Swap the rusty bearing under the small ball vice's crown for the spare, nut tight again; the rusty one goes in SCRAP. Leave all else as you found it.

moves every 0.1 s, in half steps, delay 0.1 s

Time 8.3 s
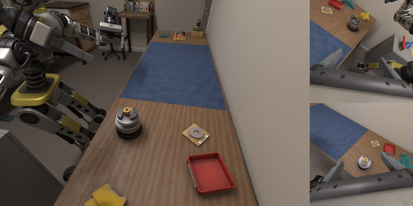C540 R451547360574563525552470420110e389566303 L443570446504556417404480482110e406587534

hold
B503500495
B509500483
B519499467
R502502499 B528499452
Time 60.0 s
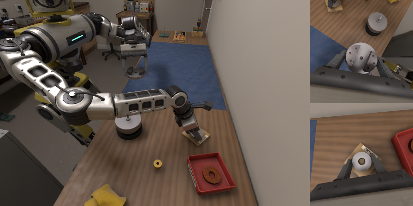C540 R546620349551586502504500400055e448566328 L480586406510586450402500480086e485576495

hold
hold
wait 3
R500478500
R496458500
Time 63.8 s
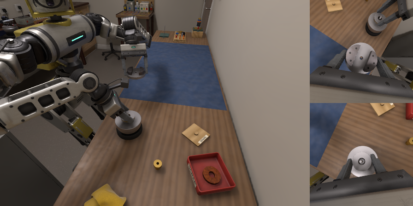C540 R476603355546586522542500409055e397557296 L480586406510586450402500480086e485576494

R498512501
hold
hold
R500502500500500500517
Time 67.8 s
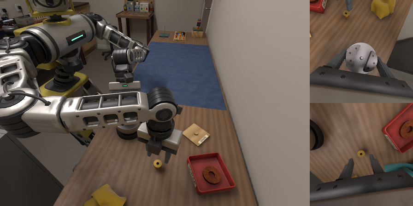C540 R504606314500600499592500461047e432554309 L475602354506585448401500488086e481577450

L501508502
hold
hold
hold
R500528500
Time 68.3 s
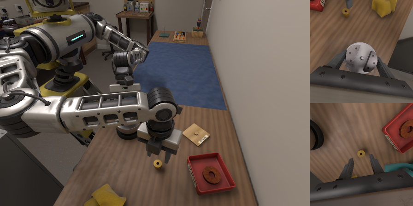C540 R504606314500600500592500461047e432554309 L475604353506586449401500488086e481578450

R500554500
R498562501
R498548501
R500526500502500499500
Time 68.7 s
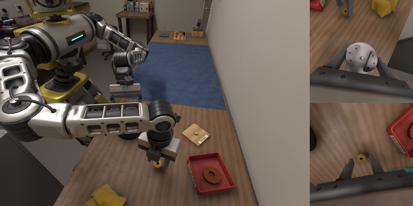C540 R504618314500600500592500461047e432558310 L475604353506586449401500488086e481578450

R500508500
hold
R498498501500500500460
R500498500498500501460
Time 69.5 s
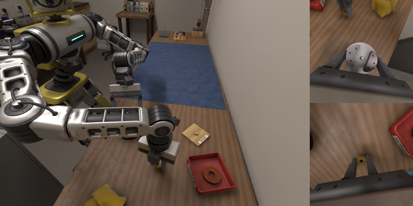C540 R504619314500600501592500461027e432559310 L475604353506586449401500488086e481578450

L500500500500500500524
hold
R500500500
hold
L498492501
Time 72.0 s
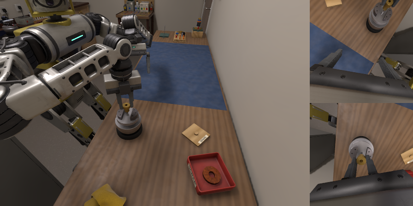C540 R475592355500600499595500532027e425549304 L479586407509590457402500480110e486575491

hold
hold
R500500500
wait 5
R500502500
R500506500
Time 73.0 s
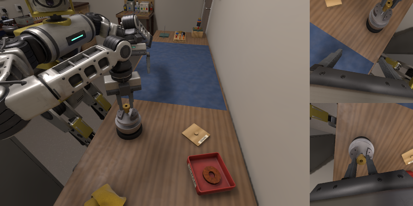C540 R475592355500600500595500532027e425549304 L479586407509590457402500480110e486575491

R500510500
R500512500
R500512500
R500512500
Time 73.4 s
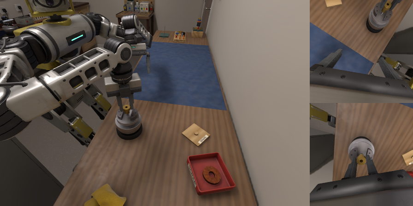C540 R475593355500600500595500532027e425550304 L479586407509590457402500480110e486575491

R500512500
R500508500
hold
hold
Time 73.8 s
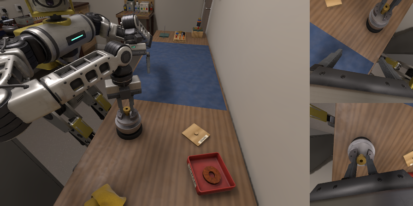C540 R475595355500600500595500532027e425551304 L479586407509590457402500480110e486575491

R500506500500548500500
R500508500500596500500
R500508500500618500500
R500508500500620500500e500498500
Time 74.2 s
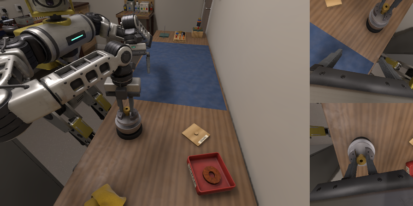C540 R475595355500600500599500488027e425551304 L479586407509590457402500480110e486575491

R502508499500620500500e500494500
R502508499500620500500
R502508499500620500500
R502508499500620500500
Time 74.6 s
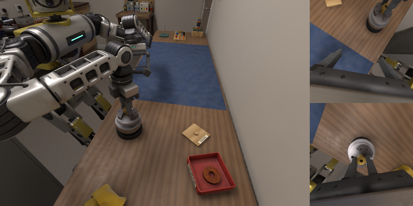C540 R475595355500600500546500411027e425550304 L479586407509590457402500480110e486575490

R502508499500622500500
R502508499500622500500
R502508499500620500500
R502508499500620500500
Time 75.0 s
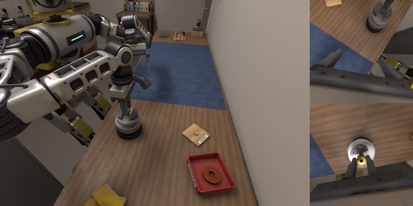C540 R475595355500600500471500404027e425551304 L479586407509590457402500480110e486575490

R502508499500620500500e500496500
R502508499500620500500e500492500
R502508499500620500500
R502508499500622500500
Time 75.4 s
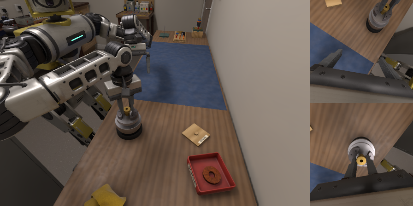C540 R475595355500600500408500460027e425550304 L479586407509590457402500480110e486575490

R502508499500622500500
R502508499500612500500
R502508499500572500500
hold
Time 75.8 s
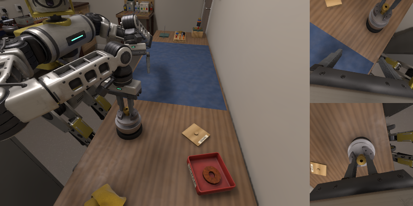C540 R475595355500600500408500539027e424550304 L479586407509590457402500480110e486575490

R502508499500506500500
hold
R502500499500500500500
hold
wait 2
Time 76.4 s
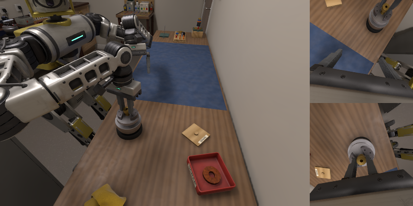C540 R475595355500600500410500544027e424550304 L479586407509590457402500480110e486575490

R500500500
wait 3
R500500500500500500511
hold
hold
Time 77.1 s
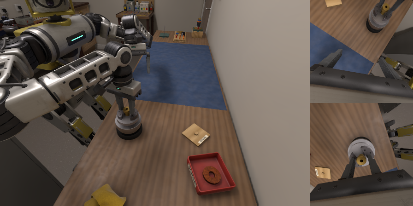C540 R475595355500600500410500544038e424550304 L479586407509590457402500480110e486575490

R500502500500470500500
R500506500500422500500
R500506500500390500500
R500502500500382500500
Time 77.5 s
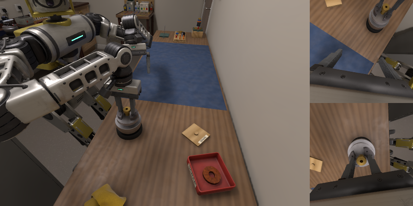C540 R475596355500600500400500509038e424551304 L479586407509590457402500480110e486575490

R501500502500380500500
R501500502500378500500
R500500500500378500500e499494498
R499500498500380500500
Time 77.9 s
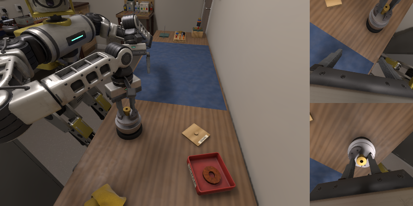C540 R475596355500600500439500421038e425551304 L479586407509590457402500480110e486575490

R500498500500380500500
R500500500500380500500
R500500500500380500500
R500498500502378499500
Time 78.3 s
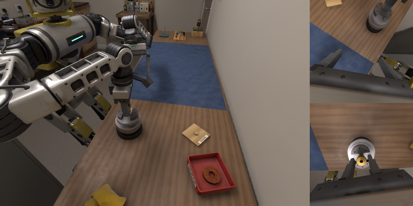C540 R475596355500600500522500402038e425552304 L479586407509590457402500480110e486575490

R500498500502378499500
R500500500500380500500e500498500
R500500500500380500500
R500500500500378500500
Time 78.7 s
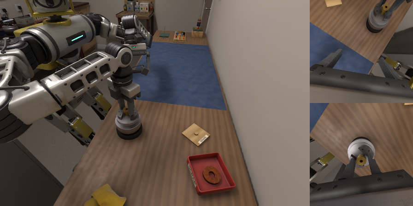C540 R475596355500600500590500456038e425552304 L479586407509590457402500480110e486575490

R500500500500378500500
R500500500500380500500
R500498500500380500500
R500498500500380500500e499492498
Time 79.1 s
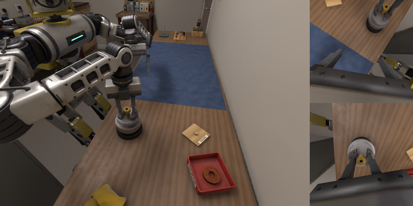C540 R475596355500600500595500531038e425552304 L479586407509590457402500480110e486575491

R500500500500380500500
R500500500500378500500
R500500500500378500500
R500500500500380500500
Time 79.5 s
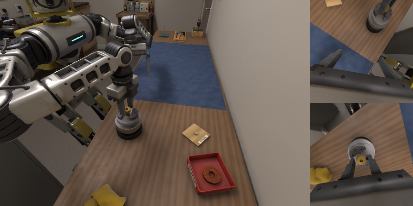C540 R475596355500600500525500597038e425552304 L479586407509590457402500480110e486575490

R500498500500380500500
R500498500500380500462
R500500500500410500500
R500502500500456500500
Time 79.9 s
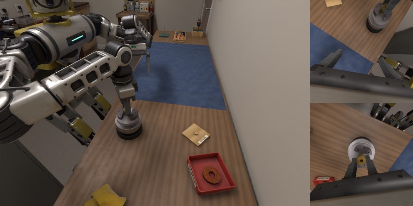C540 R475595355500600500453500588027e425553304 L479586407509590457402500480110e486575490

hold
hold
R500502500500532500500
R500502500500580500500e500494500
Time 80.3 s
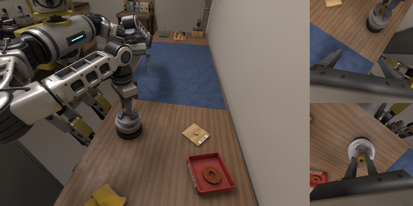C540 R475595355500600500450500587027e425553304 L479586407509590457402500480110e486575490

R500502500500612500500
R500502500500620500500
R500502500500620500500
R500502500500622500500
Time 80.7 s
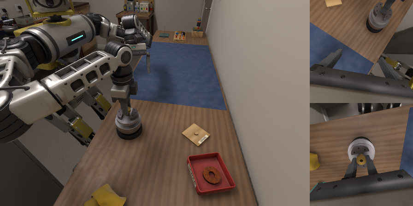C540 R475595355500600500521500598027e425552304 L479586407509590457402500480110e486575490

R500502500500622500500e500496500
R500502500500622500500
R500502500500622500500
R500502500500620500500
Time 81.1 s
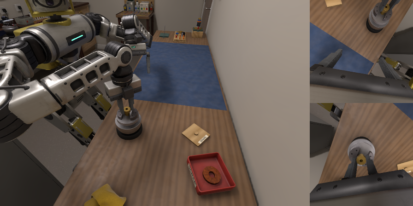C540 R475595355500600500589500545027e425552304 L479586407509590457402500480110e486575490

R500502500500620500500
R500502500500622500500e500496500
R500502500500622500500
R500502500500622500500
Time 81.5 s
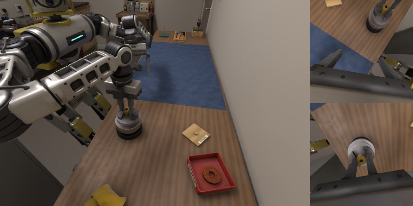C540 R475595355500600500591500459027e425552304 L479586407509590457402500480110e486575490

R500502500500622500500
R500502500500620500500
R500502500500620500500e500494500
R502502499500622500500
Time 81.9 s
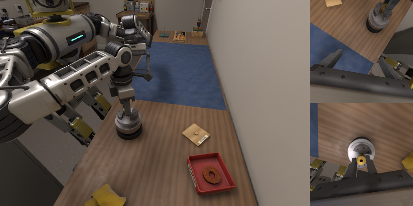C540 R475596355500600500526500403027e425552304 L479586407509590457402500480110e486575491

R502502499500622500500
R502502499500622500500
R502502499500622500500
R502502499500622500500
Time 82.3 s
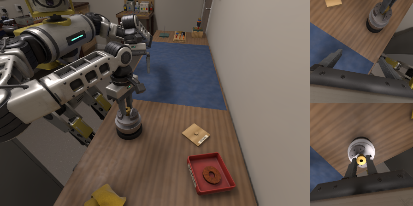C540 R475596355500600500441500419027e425551304 L479586407509590457402500480110e486575491

R502502499500620500500e499492498
R502502499500620500500
R502502499500622500500
R502502499500622500500
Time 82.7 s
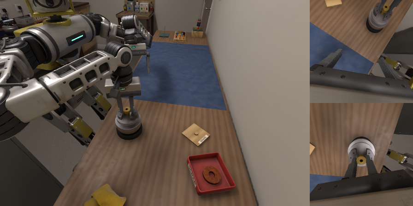C540 R475596355500600500400500506027e425550304 L479586407509590457402500480110e486575490

R500502500500590500500
R500502500500542500500
hold
hold
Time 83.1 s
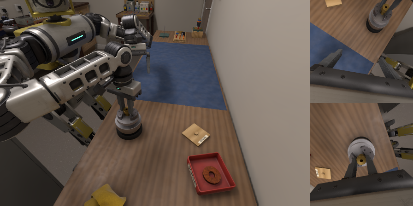C540 R475596355500600500411500545027e425550304 L479586407509590457402500480110e486575490

R500502500500500500511
hold
hold
hold
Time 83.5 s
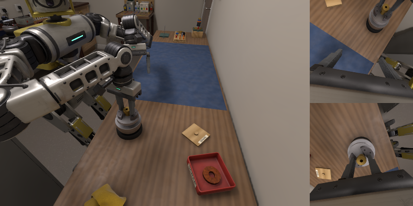C540 R475596355500600500411500545038e425551304 L479586407509590457402500480110e486575490

R500498500500488500500
R500500500500446500500
R502500499500404500500
R500500500500382500500
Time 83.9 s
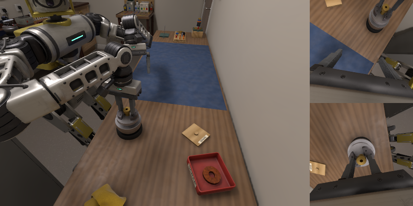C540 R475596355500600500402500521038e425551304 L479586407509590457402500480110e486575490

R500498500500378500500e499494498
R500500500500378500500
R502500499500380500500
R500502500500380500500
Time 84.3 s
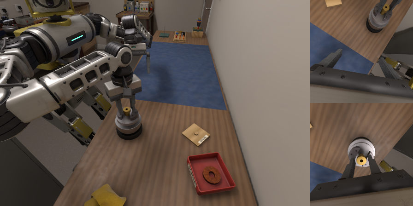C540 R475596355500600500422500437038e425550304 L479586407509590457402500480110e486575490

R500500500500378500500
R500500500500378500500
R500500500500378500500
R500500500500380500500
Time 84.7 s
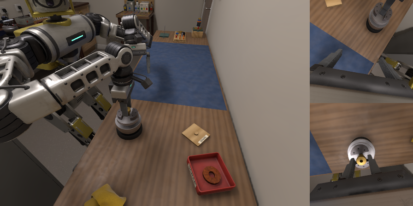C540 R475596355500600500511500401038e425552304 L479586407509590457402500480110e486575490

R500500500500380500500e499494498
R500500500502378499500
R500498500502378499500
R500500500500378500500
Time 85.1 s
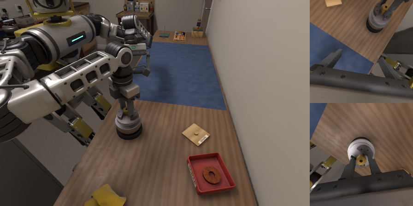C540 R475596355500600500584500446038e425551304 L479586407509590457402500480110e486576490

R500500500500378500500
R500500500500380500500
R500500500500380500500
R500500500500378500500e500496500
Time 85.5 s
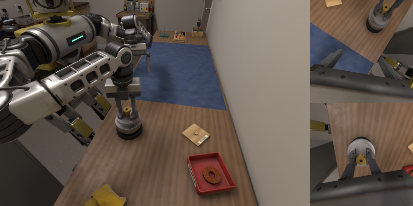C540 R475596355500600500598500520038e425552304 L479586407509590457402500480110e486576490

R500500500500378500500
R500500500500380500500
R500502500500380500500
R500500500500378500500
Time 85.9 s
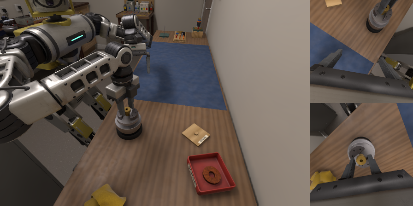C540 R475596355500600500546500589038e425552304 L479586407509590457402500480110e486575490

R500500500500378500500
R500500500500378500500
R500500500500390500462e499492498
R500500500500432500500
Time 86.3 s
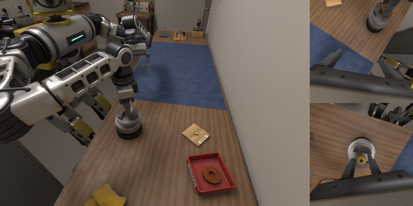C540 R475596355500600500452500588036e425552304 L479586407509590457402500480110e486575490

hold
hold
R500500500500512500500
R500500500500554500500
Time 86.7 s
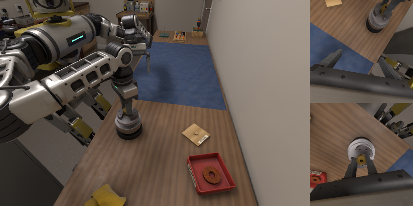C540 R475596355500600500444500583027e425552304 L479586407509590457402500480110e486576490

R500500500500598500500
R500500500500618500500
R500500500500620500500
R500500500500620500500
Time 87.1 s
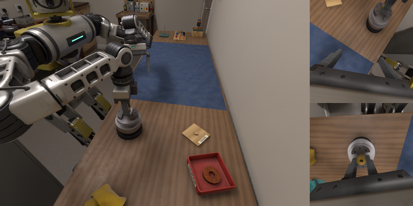C540 R475596355500600500510500600027e425552304 L479586406509590457402500480110e486576490

R500500500500622500500
R500500500500622500500
R500500500500622500500e500492500
R500500500500622500500
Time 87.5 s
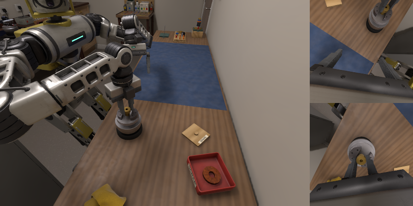C540 R475596355500600500583500555027e425552304 L479586406509590457402500480110e486576490

R500500500500620500500
R500500500500620500500
R500500500500622500500
R501500502500622500500
